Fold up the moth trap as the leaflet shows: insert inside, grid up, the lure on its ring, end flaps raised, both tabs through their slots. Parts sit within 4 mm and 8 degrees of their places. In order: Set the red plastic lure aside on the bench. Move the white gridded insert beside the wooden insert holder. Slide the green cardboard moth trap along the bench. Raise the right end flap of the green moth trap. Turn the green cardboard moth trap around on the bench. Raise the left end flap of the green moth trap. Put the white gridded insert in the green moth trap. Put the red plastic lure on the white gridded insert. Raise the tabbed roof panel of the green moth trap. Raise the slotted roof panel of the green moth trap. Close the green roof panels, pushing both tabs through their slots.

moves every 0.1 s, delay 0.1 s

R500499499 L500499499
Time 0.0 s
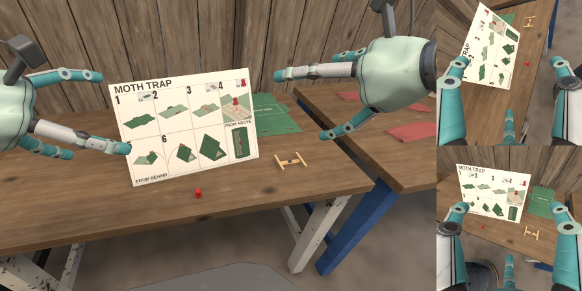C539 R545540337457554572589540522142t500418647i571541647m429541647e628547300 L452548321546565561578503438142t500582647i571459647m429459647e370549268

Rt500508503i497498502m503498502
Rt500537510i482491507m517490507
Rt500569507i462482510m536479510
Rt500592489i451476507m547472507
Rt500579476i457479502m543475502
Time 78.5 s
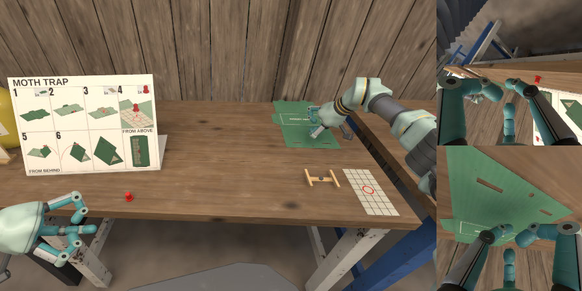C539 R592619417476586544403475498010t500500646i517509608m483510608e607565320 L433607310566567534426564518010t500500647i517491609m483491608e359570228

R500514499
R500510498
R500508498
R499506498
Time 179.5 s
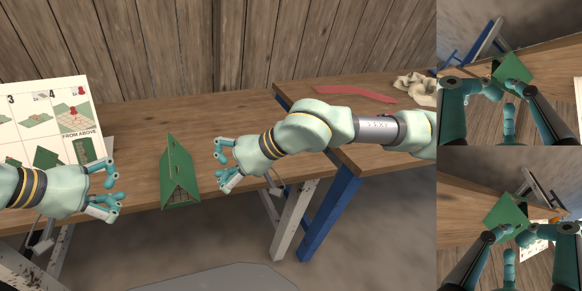C539 R505594338436574522424444468009t500500647i516510608m484510608e612555317 L448593320546575547416554494009t500500647i516491609m484490609e367577257

R529488482499503494500
R517493489
hold
L500498499
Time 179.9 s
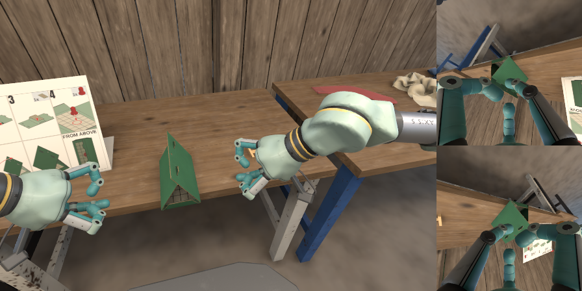C539 R516591332442578523419449471009t500500647i516510608m484510608e619550310 L444590314541579546414551491009t500500647i516491609m484490609e365572254

hold
hold
hold
L488499504502505504500
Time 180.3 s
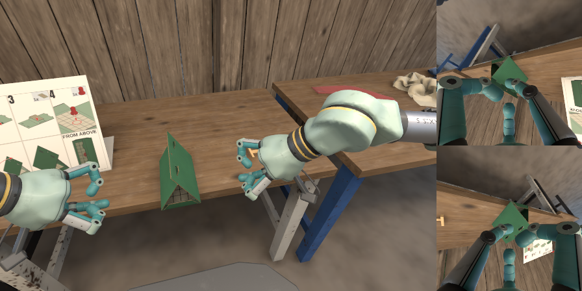C539 R517590332443579523419450471009t500500647i516510608m484510608e620550310 L444590314541579546414550491009t500500647i516491609m484490609e365572254

L474500510503511509500
L455501517506518516500
R500498499 L442502522507523521500
L433501526509526524500
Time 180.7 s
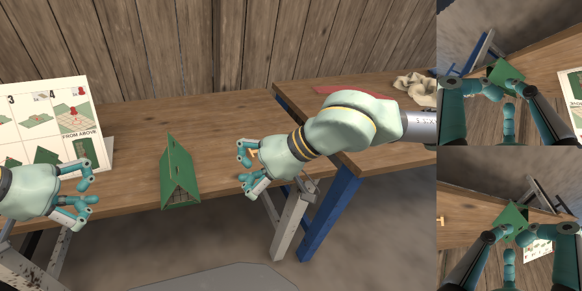C539 R517590332443579523419449471009t500500647i516510608m484510608e620550310 L435591318538581544409541504009t500500647i516491609m484490609e363570251

L429501527509528526500
L427501528510529526500
L427502528510530527500
L427502528510530527500
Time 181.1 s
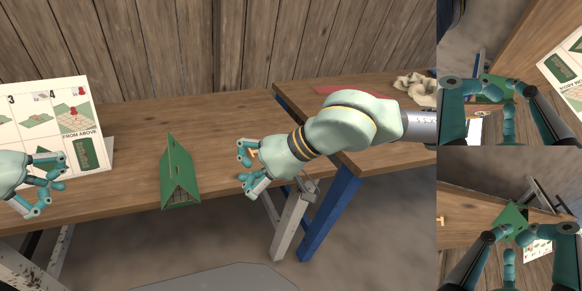C539 R517590332443579523419450471009t500500647i516510608m484510608e620550310 L412592327528586542408512536009t500500647i516491609m484490609e361564246

L427502527510529527500
L427502527510529527500
L427502527510529528500
L427502527510530528500
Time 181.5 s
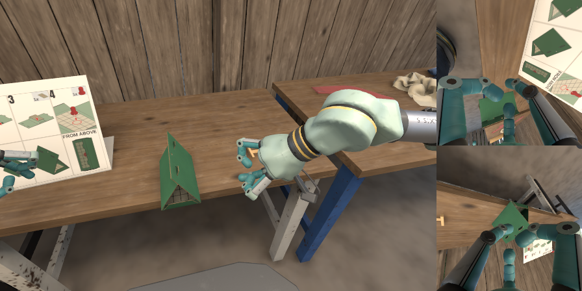C539 R517590332443579523419450471009t500500647i516510608m484510608e620550310 L387593337517588544426482564009t500500647i516491609m484490609e361561245

L428502527510529527500
L429502527509528527500
L434502525509527525500
L446502521508522521500
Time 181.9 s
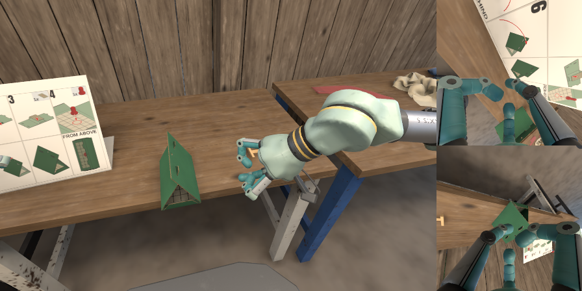C539 R517590332443579523419450471009t500500647i516510608m484510608e620550310 L363594346506587549459457580009t500500647i516491609m484490609e361559247

L460501515506517516500
L477499509504510510500
hold
L498498501
